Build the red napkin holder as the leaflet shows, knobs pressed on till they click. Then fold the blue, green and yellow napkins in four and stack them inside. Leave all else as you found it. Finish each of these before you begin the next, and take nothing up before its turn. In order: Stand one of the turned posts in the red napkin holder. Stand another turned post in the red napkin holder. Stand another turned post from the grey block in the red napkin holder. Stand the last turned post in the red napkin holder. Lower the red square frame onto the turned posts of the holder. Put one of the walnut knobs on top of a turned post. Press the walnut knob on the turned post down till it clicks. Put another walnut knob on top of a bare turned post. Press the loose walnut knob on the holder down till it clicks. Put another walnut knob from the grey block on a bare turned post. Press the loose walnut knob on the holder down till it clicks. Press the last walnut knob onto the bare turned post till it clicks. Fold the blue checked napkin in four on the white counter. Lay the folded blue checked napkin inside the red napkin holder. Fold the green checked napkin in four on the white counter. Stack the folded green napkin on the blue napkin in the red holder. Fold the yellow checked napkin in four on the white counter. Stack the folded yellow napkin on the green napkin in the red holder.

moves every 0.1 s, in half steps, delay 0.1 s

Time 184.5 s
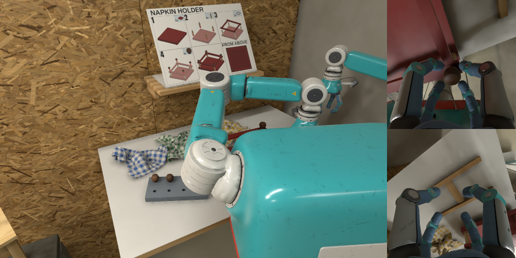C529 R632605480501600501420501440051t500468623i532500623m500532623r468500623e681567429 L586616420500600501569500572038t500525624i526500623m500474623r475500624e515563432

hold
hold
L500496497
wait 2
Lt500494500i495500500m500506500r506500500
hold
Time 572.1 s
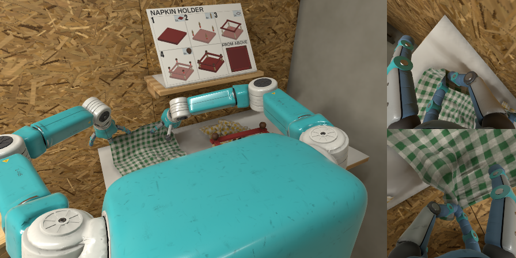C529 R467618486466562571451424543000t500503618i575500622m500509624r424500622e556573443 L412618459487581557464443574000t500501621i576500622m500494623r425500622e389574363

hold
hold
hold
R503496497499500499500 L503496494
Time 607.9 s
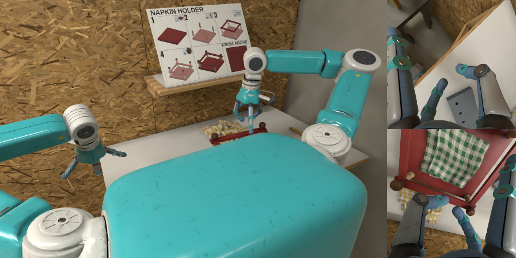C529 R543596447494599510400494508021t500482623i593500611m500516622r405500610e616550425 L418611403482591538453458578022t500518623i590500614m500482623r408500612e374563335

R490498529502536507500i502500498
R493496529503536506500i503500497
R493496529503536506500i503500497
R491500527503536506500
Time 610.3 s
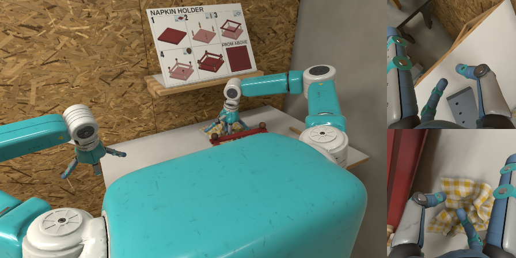C529 R531631481493598516497484599026t500480623i593500612m500520623r404500608e598564439 L418611403482591538453458578022t500518623i590500614m500482623r408500612e374563335

R498528509494502497500
R497516506496502499500i502500498
Ri504500496
R501500499
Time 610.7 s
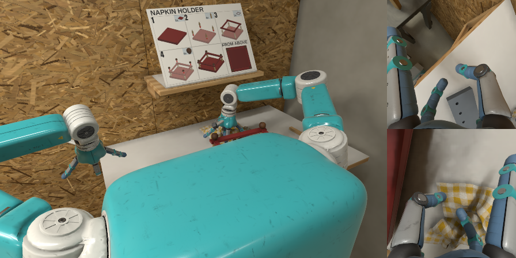C529 R531638483494599511499489599026t500480623i592500612m500520623r404500608e594568441 L418611403482591538453458578022t500518623i590500614m500482623r408500612e374563335

hold
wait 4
R501494499
hold
hold
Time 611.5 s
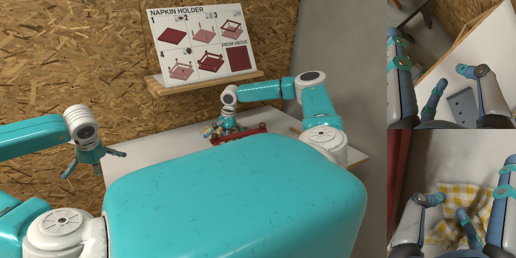C529 R531638483494599511499489599026t500480623i592500612m500520623r404500608e595568441 L418611403482591538453458578022t500518623i590500614m500482623r408500612e374563335

hold
R500502500499500499500
R500506500496500496500
R499512501491500495500
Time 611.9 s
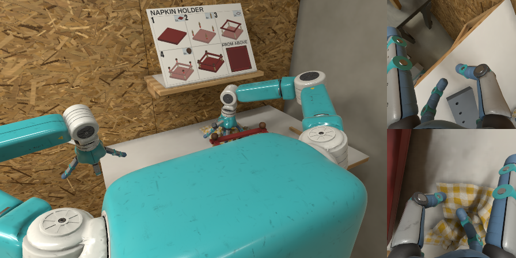C529 R531639483496599509499491600026t500480623i592500612m500520623r404500608e593569441 L418611403482591538453458578022t500518623i590500614m500482623r408500612e374563335

R497516503490498493500
R499516501488498495500
R499514501490500496500
R500510500493500496500
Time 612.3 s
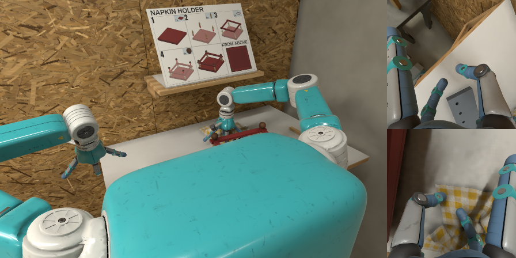C529 R530643484500600501498499600026t500480623i592500612m500520623r404500608e589572443 L418611403482591538453458578022t500518623i590500614m500482623r408500612e374563335

R501506501
R503500500499500499500
R501498499
hold
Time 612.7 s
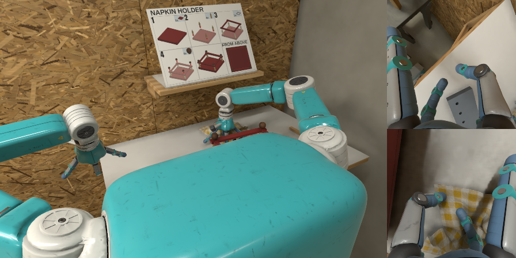C529 R531644484501600499498501600026t500480623i592500612m500520623r404500608e587573443 L418611403482591538453458578022t500518623i590500614m500482623r408500612e374563335

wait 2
R500500497
R500504497
R501506499
R501506499
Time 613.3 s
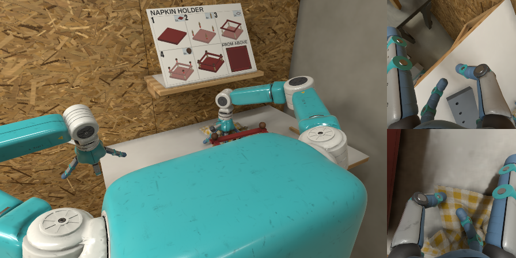C529 R530645484501600499498501600026t500480623i592500612m500520623r404500608e587573443 L418611403482591538453458578022t500518623i590500614m500482623r408500612e374563335

hold
Rt500499500m500501501
hold
R501506499
Rm500502501
hold
Rt500503500m500498501
R501506499t500504501m500497501
hold
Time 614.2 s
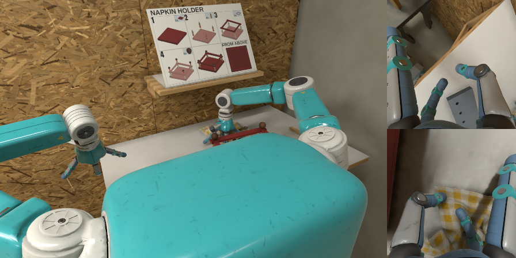C529 R530645484501600499498501600023t500481623i592500612m500518622r404500608e587573443 L418611403482591538453458578022t500518623i590500614m500482623r408500612e374563335

Rt500504501m500497501
Rt500504500m500496500
Rt500505500
Rt500504500m500496500
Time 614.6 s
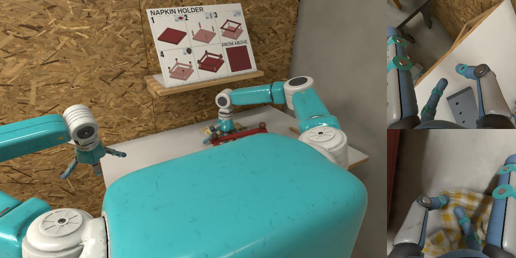C529 R530645484501600499498501600011t500488622i592500612m500513622r404500608e587573443 L418611403482591538453458578022t500518623i590500614m500482623r408500612e374563335

Rt500503501m500497501
Rt500503501m500497501
Rt500503501m500497501
Rt500504501m500496501
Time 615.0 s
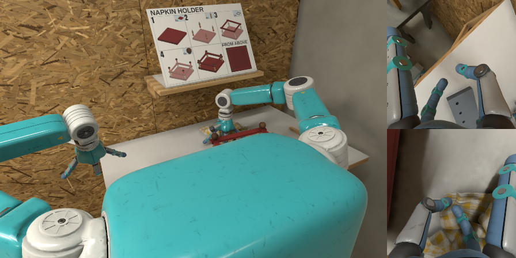C529 R530645484501600499498501600001t500494623i592500612m500509623r404500608e587573443 L418611403482591538453458578022t500518623i590500614m500482623r408500612e374563335

Rt500504501m500496501
Rt500504501m500496501
R504506498t500504500m500495502
Rm500493502
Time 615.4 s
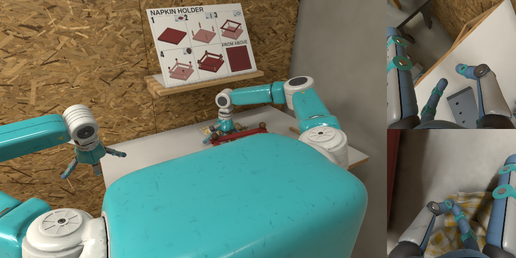C529 R530645484501600499498501600000t500497624i592500612m500506624r404500608e587573443 L418611403482591538453458578022t500518623i590500614m500482623r408500612e374563335

R504508498m500492500
Rt500521487i503500498m500475481r503500502
R503508497t500535470i501500500m500459455r505500504
Rt500542456i497500502m500454431r505500504
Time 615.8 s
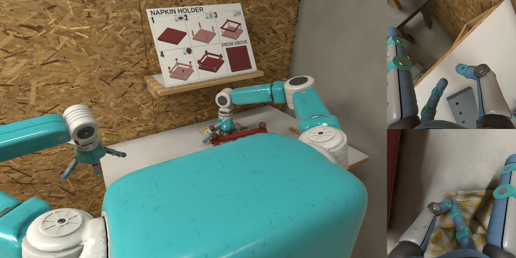C529 R530644484500600500498500600000t500495626i593500611m500502626r405500609e587573443 L418611403482591538453458578022t500518623i590500614m500482623r408500612e374563335

Ri494500505m500454433r505500504
Ri494500505m500454434r505500504
Rr505500504
R503506497t500539458i498500502r506500504
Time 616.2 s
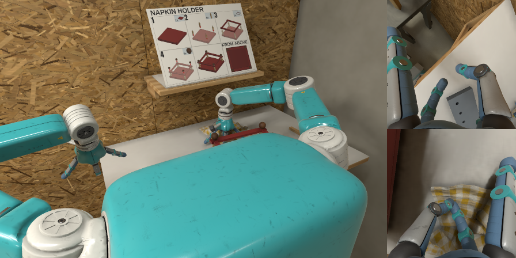C529 R530644484501600500498500600000t500497624i587500616m500503625r411500614e587573443 L418611403482591538453458578022t500518623i590500614m500482623r408500612e374563335

Rr506500504
Rr506500504
Rr506500503
Rr506500503
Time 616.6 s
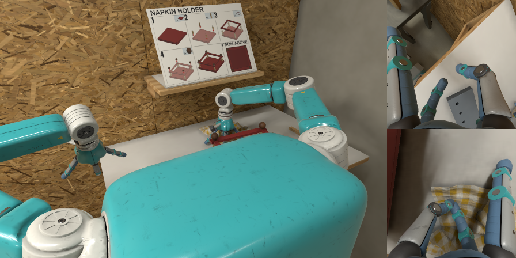C529 R530644484501600500498500600000t500498624i584500618m500503625r417500618e587573443 L418611403482591538453458578022t500518623i590500614m500482623r408500612e374563335

Rt500538459i501500499
Rm500453433r505500502
Ri501500499
hold
hold
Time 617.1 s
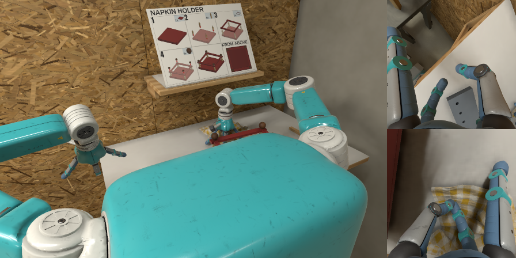C529 R530644484501600499498501600000t500499623i581500620m500504626r425500622e587573443 L418611403482591538453458578022t500518623i590500614m500482623r408500612e374563335

R503504500500500500500t500537460
R504502498501502501500
R503496497506502503500
R501488496507500504500t500535462
R500480494509500505500
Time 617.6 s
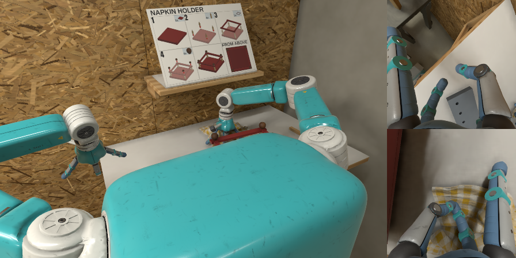C529 R530644483499600503499497600000t500501622i580500620m500505626r425500622e590572443 L418611403482591537453459578022t500518623i590500614m500482623r408500612e374563335

R498474493512502505500m500451432
R500476494512500505500
R500480494507500504500
Rt500499499i507500495m500493494r494500498
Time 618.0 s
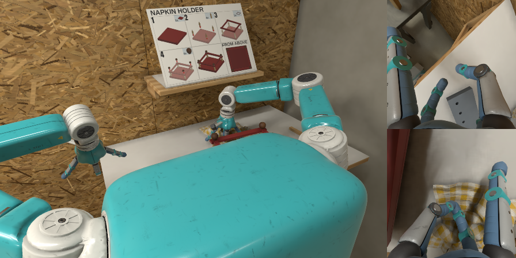C529 R530639483495599510499490599000t500501622i580500620m500505626r425500622e593569441 L418611403482591538453458578022t500518623i590500614m500482623r408500612e374563335

R501494499501500501500t500498499i510500494m500495495r490500495
Rt500498499i511500493r489500494
Rt500511491i504500497m500479484r501500500
Rt500513490i496500502m500478483r506500503
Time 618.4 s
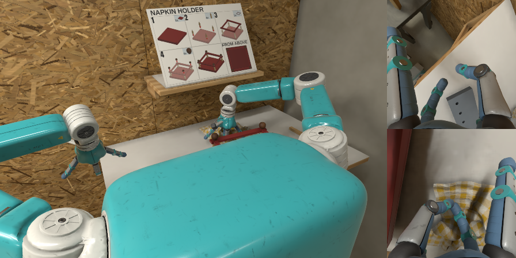C529 R530639483495599511500489599000t500496622i588500615m500506624r416500617e594569441 L418611403482591538453458578022t500518623i590500614m500482623r408500612e374563335

Rt500508493i497500502m500484488r505500503
R500498500t500492499i504500497m500502496r494500497
R501498501500502500500t500476501i512500491m500521500r486500491
R501498501500504500500t500472502i511500492m500527502r484500489
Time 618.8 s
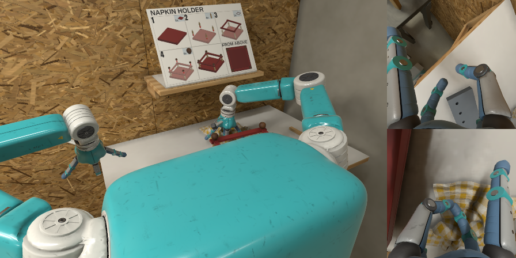C529 R530639483495599511500489599003t500490620i585500617m500507621r415500617e594569441 L418611403482591538453458578022t500518623i590500614m500482623r408500612e374563335

R503498503t500479502m500524503
R503498503500502500500m500513501
R503498503500504500500t500498500i503500497
R503498503501504501500i503500497m500500499
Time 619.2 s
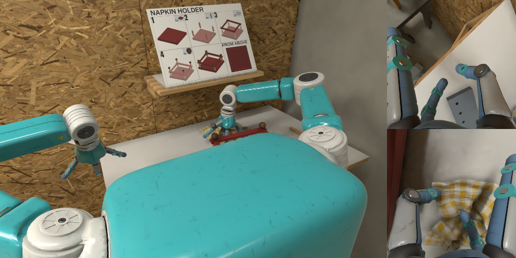C529 R531639484495599511502490599046t500470622i593500611m500530624r404500609e594569441 L418611403482591538453458578022t500518623i590500614m500482623r408500612e374563335

R503498503500504500500t500501500i503500497
R503500503i502500498
R503506506496504499500t500501501
R505512507491506498500
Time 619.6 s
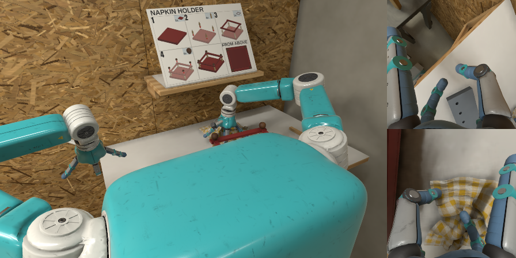C529 R531640485496599509505491599045t500471623i592500612m500529623r404500609e593570442 L418611403482591538453458578022t500518623i590500614m500482623r408500612e374563335

R503514506488506495500t500501500i505500496m500499500
R503514503488502495500
R503512503491500495500t500501500
R501508501494500497500
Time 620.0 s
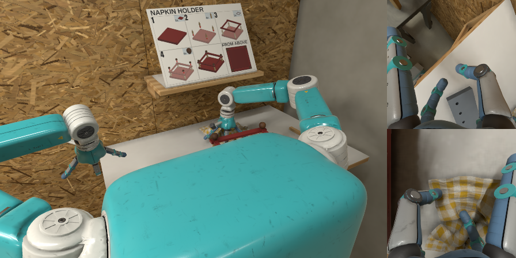C529 R532643486499600502507498600043t500472623i594500610m500528623r404500609e590572443 L418611403482591538453458578022t500518623i590500614m500482623r408500612e374563335

R500502500496502499500
R501498499499500499500
hold
hold
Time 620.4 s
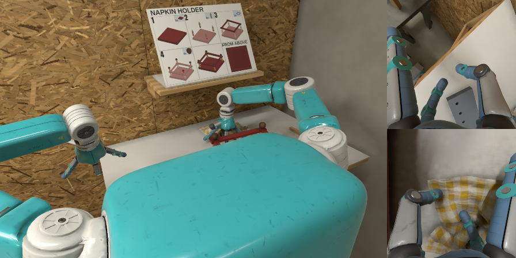C529 R532644486500600499508501600043t500472623i596500609m500528623r404500609e588574443 L418611403482591538453458578022t500518623i590500614m500482623r408500612e374563335

hold
R499500499
R499504499
R501506499
R501506499
R501508499
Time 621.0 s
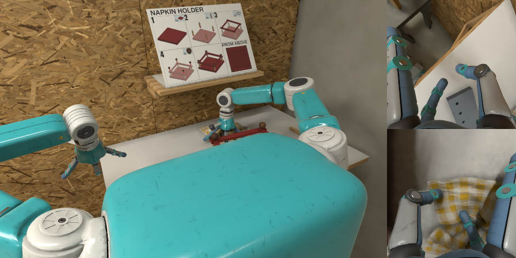C529 R532645486500600500508500600042t500472623i596500609m500527623r404500609e588574443 L418611403482591538453458578022t500518623i590500614m500482623r408500612e374563335

hold
R503508497
Rm500501501
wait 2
Rt500505500m500497501
hold
Rm500496500
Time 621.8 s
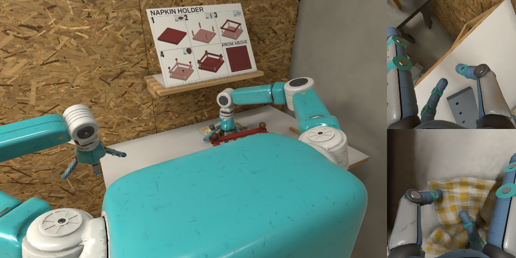C529 R531645486500600500508500600039t500474623i596500609m500526623r404500609e588574443 L418611403482591538453458578022t500518623i590500614m500482623r408500612e374563335

Rt500504500m500496500
Rt500504501m500496501
hold
Rt500504501m500497501
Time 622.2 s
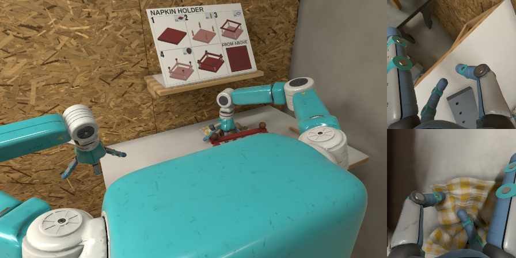C529 R531645486500600500508500600029t500479623i596500609m500522622r404500609e588574443 L418611403482591538453458578022t500518623i590500614m500482623r408500612e374563335

Rt500504500m500496500
Rt500505500m500496500
Rt500504500m500496500
Rt500504501m500497501
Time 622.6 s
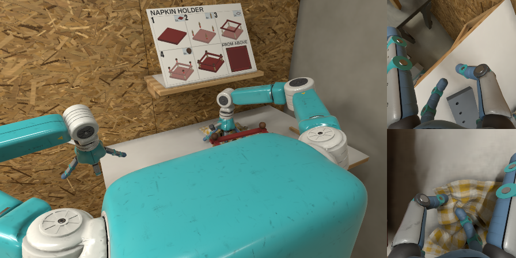C529 R531645486500600500508500600018t500486622i596500609m500517622r404500609e588574443 L418611403482591538453458578022t500518623i590500614m500482623r408500612e374563335

Rt500503501m500497501
Rt500503501m500497501
R503510500t500504501m500496501
Rt500504500m500496500
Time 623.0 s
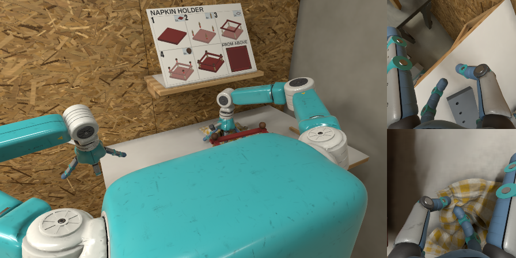C529 R531645486500600500508500600009t500490623i596500609m500513623r404500609e588574443 L418611403482591538453458578022t500518623i590500614m500482623r408500612e374563335

R503508497t500504501m500496501
Rt500504501m500496501
Rt500503501m500497501
Rt500501500m500498500
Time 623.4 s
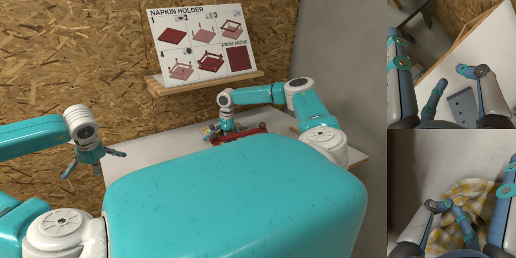C529 R531645486500600500508500600000t500496624i596500609m500509624r404500609e587574443 L418611403482591538453458578022t500518623i590500614m500482623r408500612e374563335

Rt500518488i499500501m500475483r501500501
Rt500530473i497500503m500460460r504500503
Rt500537461i494500505m500455441r506500505
R504508498t500536461i493500505
Ri494500505r505500504
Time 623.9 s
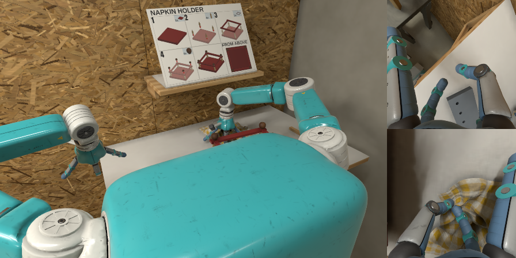C529 R531645486500600500508500600000t500497623i592500612m500509623r408500612e588574443 L418611403482591538453458578022t500518623i590500614m500482623r408500612e374563335

Rt500535462i495500504m500455442r505500504
R503508497i494500504r506500504
Ri496500503r506500504
Rr504500502
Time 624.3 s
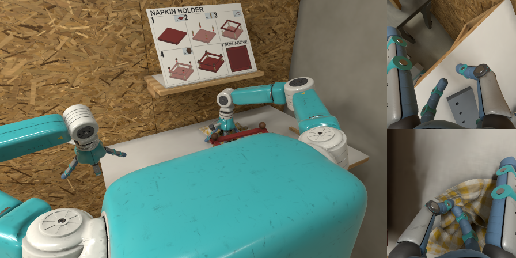C529 R531645486500600500508500600000t500497623i587500616m500509623r412500616e587574443 L418611403482591538453458578022t500518623i590500614m500482623r408500612e374563335

Ri498500501r504500502
Ri499500500r504500502
R503510497r505500503
Ri498500501r505500503
Ri496500502
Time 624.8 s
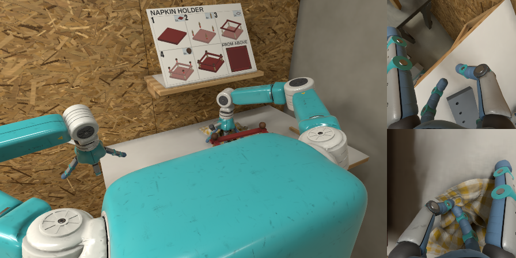C529 R531645486500600500508500600000t500497623i583500618m500509623r420500620e587574443 L418611403482591538453458578022t500518623i590500614m500482623r408500612e374563335

R503508497i495500503r502500501
hold
Ri497500501
hold
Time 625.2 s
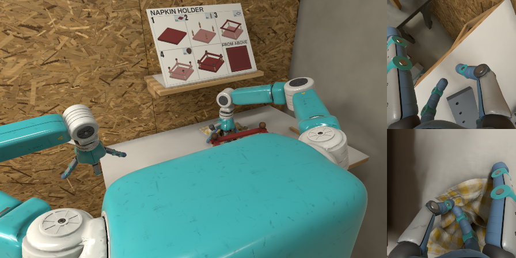C529 R531645486500600500508500600000t500497623i577500621m500509623r423500622e587574443 L418611403482591538453458578022t500518623i590500614m500482623r408500612e374563335

hold
R503506497500500500500i498500501
R504502496501500501500
R503496494503500503500
R501488493506502503500
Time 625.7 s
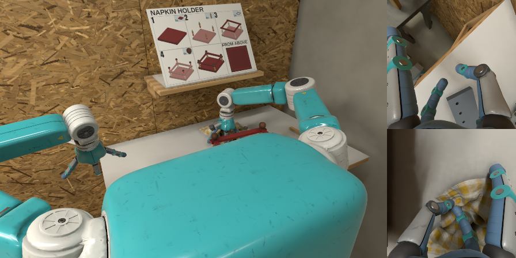C529 R532645486499600501507499600000t500497623i576500622m500509623r423500621e588574443 L418611403482591538453458578022t500518623i590500614m500482623r408500612e374563335

R498478490510502507500
R497472489513500507500
R497468486514500508500
R494466486514500508500
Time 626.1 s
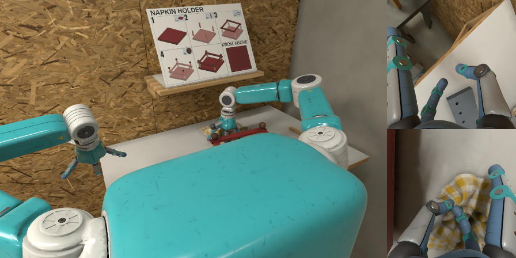C529 R531640484495599511508490599000t500497623i575500622m500509623r423500621e594570441 L418611403482591538453458578022t500518623i590500614m500482623r408500612e374563335

R494462486513500507500
R492458485512500505500
R492456485510500504500
R491456486507500504500
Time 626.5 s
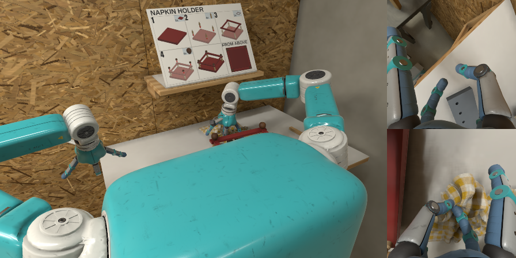C529 R529633482491598519509482598000t500498622i575500622m500509623r423500621e597567440 L418611403482591538453458578022t500518623i590500614m500482623r408500612e374563335

R492464488t500534464
R495474490504500501500
hold
hold
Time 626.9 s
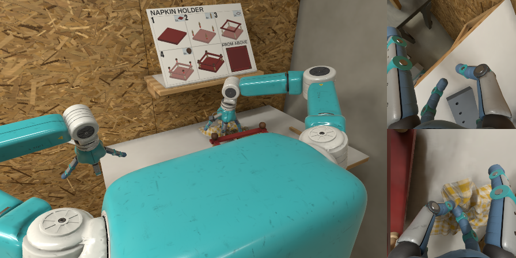C529 R528626480489597523509478597000t500499621i575500622m500508623r423500621e599564439 L418611403482591538453458578022t500518623i590500614m500482623r408500612e374563335

R500498500
hold
hold
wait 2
R498492496 L500496500501500499500t500503500m500497500
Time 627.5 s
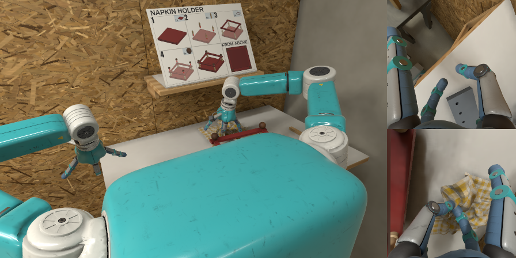C529 R527626480489597523509478597000t500499621i575500622m500508623r423500621e599564439 L418611403482591538453458578022t500518623i590500614m500482623r408500612e374563335

R494484492501500501500 L500496500501500496500t500512500m500488500
R487472488503500503500e497482497 L500498500502502491500
R482462484506500503500 L501498501504504487500
R477452481506498503500 L499496501502504483500
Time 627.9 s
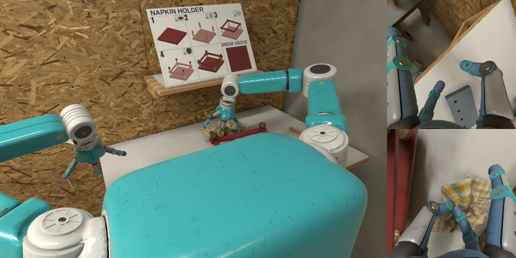C529 R525621478488596525509476597000t500499621i575500622m500508623r423500621e598561438 L418611404488591539452460578044t500529623i590500614m500472623r408500612e373563332

R474446478507498504500 L500496503502504480500
R472446477509500502500 L502496504505506480500
R472446477509500502500 L502496504505506480500
R468448476507500504500 L502494504503506479500
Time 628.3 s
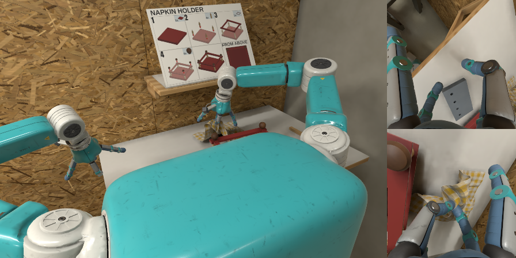C529 R519611474486595529510472595000t500499621i575500622m500508623r423500621e597557438 L419611405501591541450465579046t500530623i590500614m500470623r408500612e372565328

R468450476506500503500 L505494507503506479500
R466450474506500503500 L505496510503506479500
R464452475507500504500t500532465 L505496510503506479500
R465452476507500504500 L506496508503506479500
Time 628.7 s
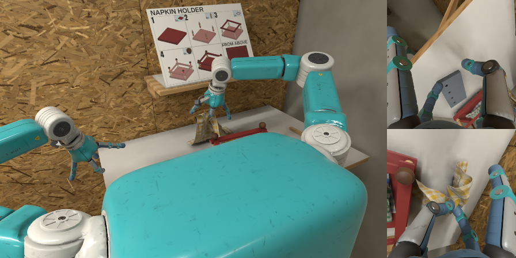C529 R511600468483592535510467594000t500500621i575500622m500508623r423500621e591552438 L420610407520588543448472581046t500530623i590500614m500470623r408500612e370568324

R465450473507500504500e474472495 L506496508503506479500
R465452473507500504500e473470494 L505496510503506479500
R465454473507500504500 L505496510503506479500
R465452476507500504500 L507496510503506479500
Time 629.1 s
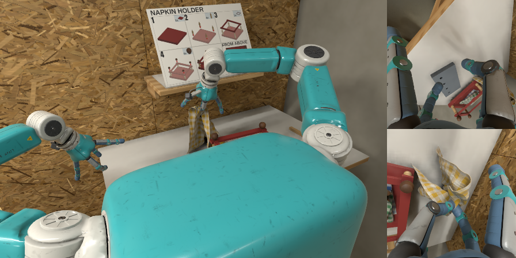C529 R503590463480590539511462592000t500500621i575500622m500508623r423500621e585546437 L421609410536583544448479583046t500530623i590500614m500470623r408500612e369571322

R465452473509500502500 L507496510505506477500
R463452472509500502500 L506496508505506477500
R465454470507500504500 L506498508503506479500
R466454472507500504500 L507496510503504479500
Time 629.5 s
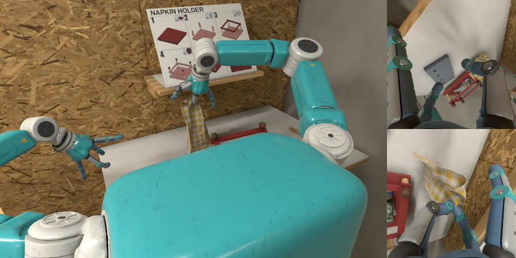C529 R495580457478587544512458590000t500500621i575500622m500508623r423500621e578541435 L423609412551574544449485585046t500530623i590500614m500470623r408500612e369575322

R466454472507500504500 L507496510503506479500e499516501
R466454472507500504500e467472486 L506496508505506477500
R466454472506500503500 L506496508503506479500
R469454472506500503500 L506498508505506480500
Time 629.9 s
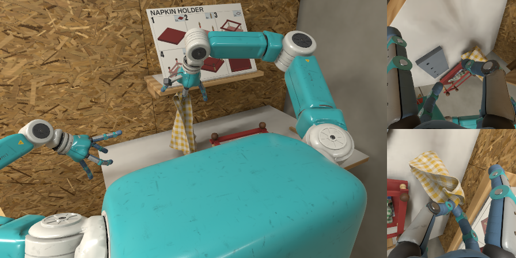C529 R487570452476584548514454588000t500500621i575500622m500508623r423500621e571535433 L425608414564563543451491586046t500530623i590500614m500470623r408500612e369579322

R472460474506500503500 L507500507503504481500
R475462477 L507498507503504481500
R478462477504500501500 L507496507503506481500
R479462478 L507498507502506483500
